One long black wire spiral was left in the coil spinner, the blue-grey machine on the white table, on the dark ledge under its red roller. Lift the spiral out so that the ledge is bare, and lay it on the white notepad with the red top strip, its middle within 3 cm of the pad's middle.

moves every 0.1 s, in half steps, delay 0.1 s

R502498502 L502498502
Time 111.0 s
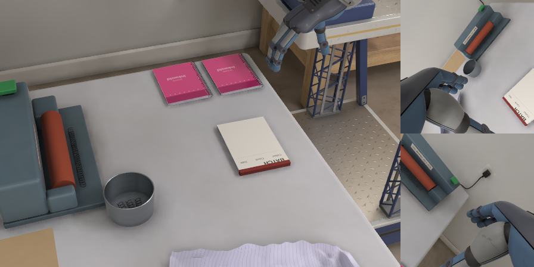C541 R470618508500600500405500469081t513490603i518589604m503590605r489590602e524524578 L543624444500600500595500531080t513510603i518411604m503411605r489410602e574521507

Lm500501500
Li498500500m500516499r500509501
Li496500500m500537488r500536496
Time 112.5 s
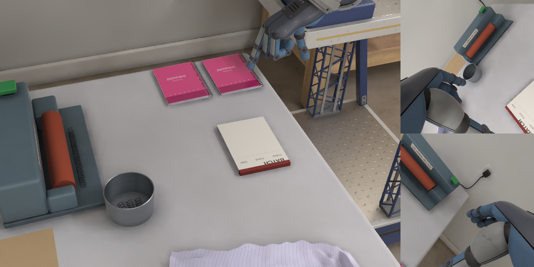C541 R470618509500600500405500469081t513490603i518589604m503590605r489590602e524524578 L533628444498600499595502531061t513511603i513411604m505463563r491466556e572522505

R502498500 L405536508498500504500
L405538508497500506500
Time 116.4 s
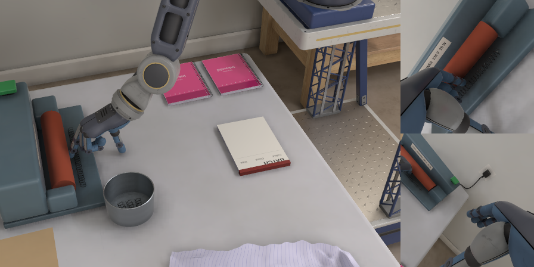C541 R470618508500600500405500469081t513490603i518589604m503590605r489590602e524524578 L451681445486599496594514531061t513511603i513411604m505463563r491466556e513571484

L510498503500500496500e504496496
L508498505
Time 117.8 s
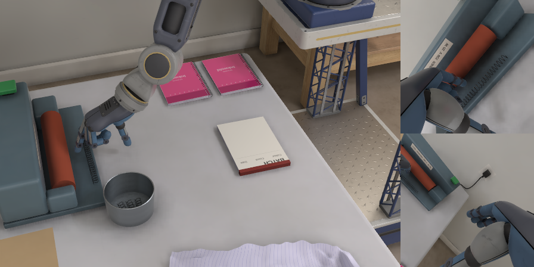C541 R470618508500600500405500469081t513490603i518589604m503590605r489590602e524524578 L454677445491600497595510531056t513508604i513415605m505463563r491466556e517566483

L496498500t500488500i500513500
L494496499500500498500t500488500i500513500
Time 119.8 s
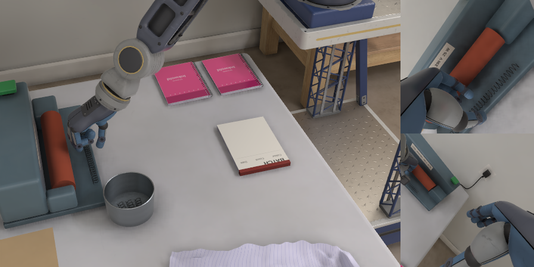C541 R470618508500600500405500469081t513490603i518589604m503590605r489590602e524524578 L447676443498600500595502531014t512480605i513442606m505464562r491466556e529574469

L496494502500500500500e523522476
hold
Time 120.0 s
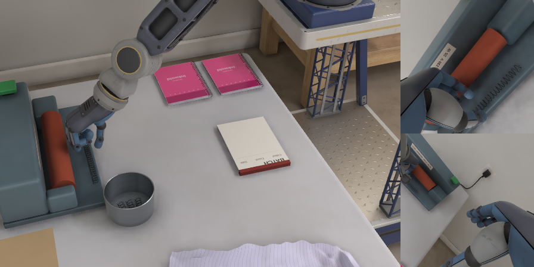C541 R470618508500600500405500469081t513490603i518589604m503590605r489590602e524524578 L447676443498600500595502531014t512480605i513442606m505464562r491466556e532576466

hold
hold
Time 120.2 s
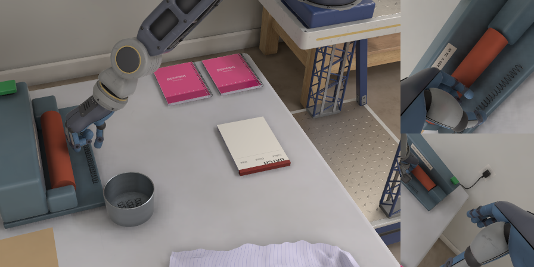C541 R470618508500600500405500469081t513490603i518589604m503590605r489590602e524524578 L447676443498600500595502531014t512480605i513442606m505464562r491466556e532576466

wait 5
L500512502
L498524504
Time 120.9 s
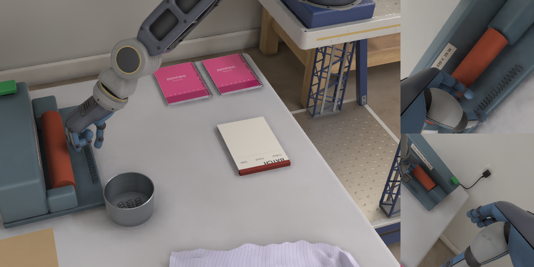C541 R470618508500600500405500469081t513490603i518589604m503590605r489590602e524524578 L447676443498600500595502531014t512480605i513442606m505464562r491466556e532577466

L500520504
L500510502t500498500i500502500e498512498
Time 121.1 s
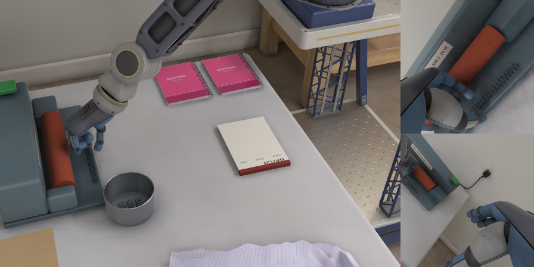C541 R470618508500600500405500469081t513490603i518589604m503590605r489590602e524524578 L446679444498600500595502531014t512480605i513442606m505464562r491466556e530578467

L502506500t500494499i500505499r500500499e503512494
L502504500t500496500i500503500
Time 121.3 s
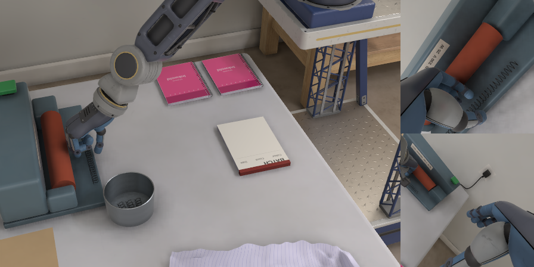C541 R470619508500600500405500469081t513490603i518589604m503590605r489590602e524524578 L446680444498600500595502531013t513479605i513443606m505464562r491466556e530579466

Lt500495499i500504499
Lt501492498i501508498m500500498r500500498
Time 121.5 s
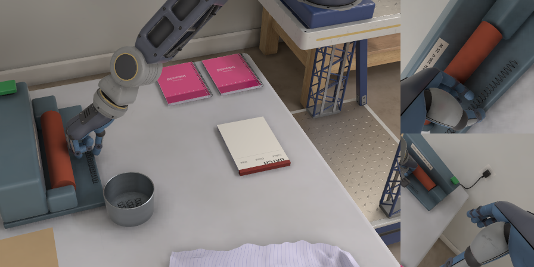C541 R470618508500600500405500469081t513490603i518589604m503590605r489590602e524524578 L446680443498600500595502531009t513476604i513445605m505464562r491466555e530579466

Lm500500497r500500497
Lt501492498i501508498
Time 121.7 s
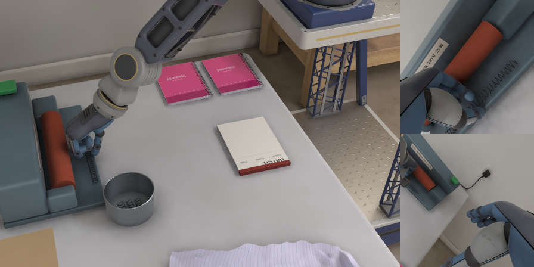C541 R470618508500600500405500469081t513490603i518589604m503590605r489590602e524524578 L446680443498600500595502531004t513473604i513448605m505464561r491466555e530579466

L502498502t501494498m500500497r500500498
L502490502t501493498i501507498r500500498
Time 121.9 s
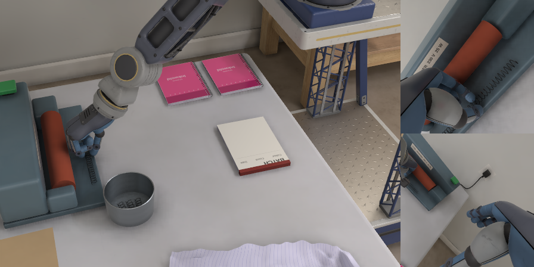C541 R470618508500600500405500469081t513490603i518589604m503590605r489590602e524524578 L446680443498600500595502531001t513471603i513450604m505464559r491466552e530579466

L504480502t500492498m500500497r500500498
L508464505i501508498r500500498
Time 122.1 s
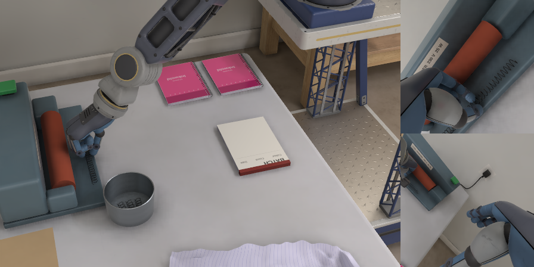C541 R470618508500600500405500469081t513490603i518589604m503590605r489590602e524524578 L446680444498600500595502531001t513470603i513450604m505464558r491466551e530579466

L514452505m500500497r500499498
L519446506i501509497r500499498
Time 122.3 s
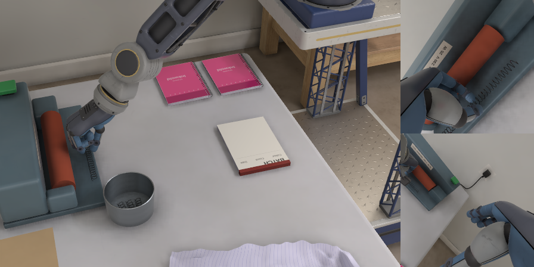C541 R470618508500600500405500469081t513490603i518589604m503590605r489590602e524524578 L447675444498600500595502531001t513470604i513450604m505464556r491466550e533574466

L523450508t501491497m500500498r500499498
L515468508
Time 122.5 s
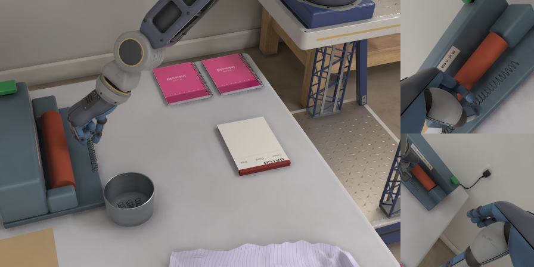C541 R470618508500600500405500469081t513490603i518589604m503590605r489590602e524524578 L449670444498600500595502531001t513470604i513451605m505463554r491465549e536570467

hold
Lm500499499r500499499
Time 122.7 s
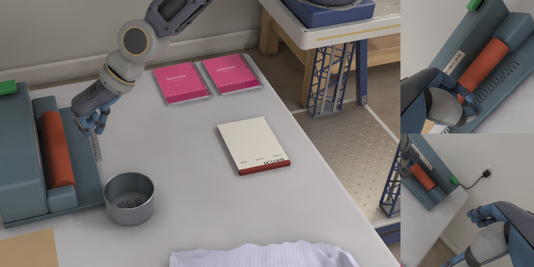C541 R470618508500600500405500469081t513490603i518589604m503590605r489590602e524524578 L450667445498600500595502531001t513470604i513451604m505463554r491465548e537569467

hold
L504498502
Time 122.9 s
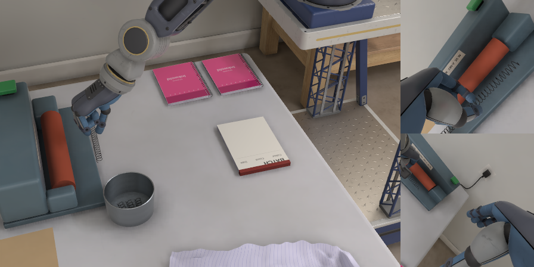C541 R470618508500600500405500469081t513490603i518589604m503590605r489590602e524524578 L450667445498600500595502531001t513470604i513451604m505463553r491464547e537569467

L518494504
L534492506e514478503
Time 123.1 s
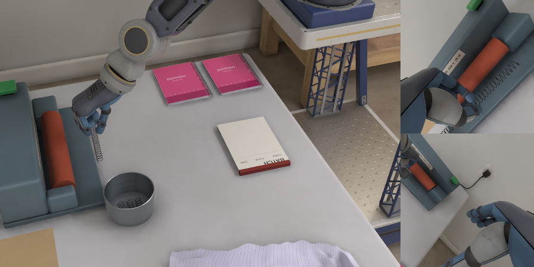C541 R470618508500600500405500469081t513490603i518589604m503590605r489590602e524524578 L451667445498600500595502531001t513470604i513451604m505462553r491464547e537569467

L553490508e539478492
L571490510e571488475
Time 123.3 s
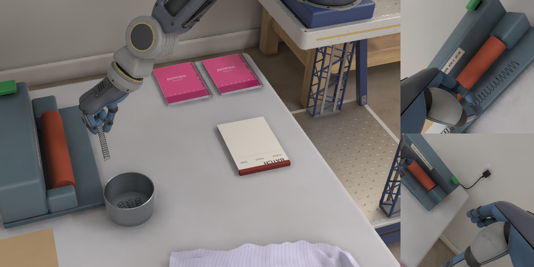C541 R470618508500600500405500469081t513490603i518589604m503590605r489590602e524524578 L457666446498600499595502531001t513470604i513451604m505462553r491464547e541565467

L591492512e600498464
L605494515e614502466
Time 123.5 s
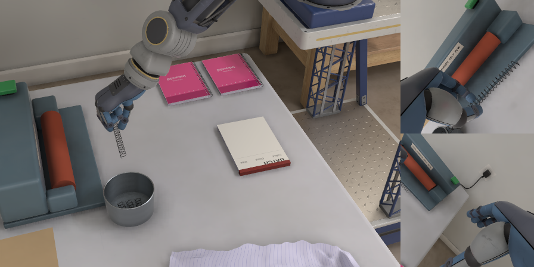C541 R470619508500600500405500469081t513490603i518589604m503590605r489590602e524524578 L466666447498600499595502531001t513470604i513451604m505462553r491464547e552564463

L609496516e615502474
L609498516e610504484
